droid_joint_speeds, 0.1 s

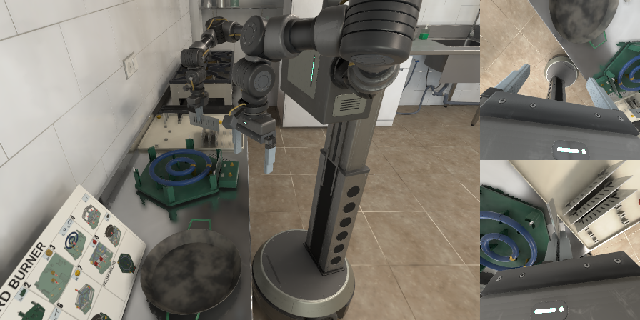R joints 91 57 -110 111 -71 -6 8, 447 -392 177, 0 0 -100, -71 -70 0, 2. L joints 131 48 -121 128 -74 21 -172, 418 324 383, 0 0 -100, 38 -93 0, 110. Torso joints 882. Base. Camera 622 927 790, -23 -81 -54, -96 28 -1

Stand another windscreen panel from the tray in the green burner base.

[-0.09, -0.19, 0.18, -0.28, -0.11, 0.08, 1.41, 1.00, 0.01, 0.01, 0.00, 0.01, 0.00, 0.00, 0.01, 0.00, 0.000, 0.000, 0.000, 0.00]
